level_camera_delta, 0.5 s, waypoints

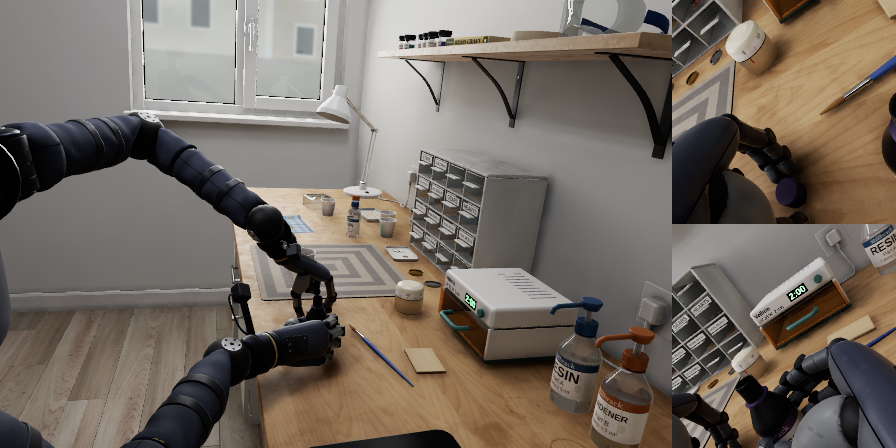R -4 442 873, 15 22 96, 98 -15 -12, 33, tips 15 21 125, 21 70 126, 4 69 125, -12 65 121, -28 64 110. L -15 480 987, 0 100 0, -89 0 -45, 32, tips 15 -23 124, 24 -69 125, 6 -70 125, -10 -42 59, -22 -41 54. Camera 495, 2 28 96, 100 -7 0

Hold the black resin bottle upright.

R500502500500500500485t498526493i499485496m501494498r500497499 L500491500500500500501t500499500i500500500m500500500r500501505l501501505
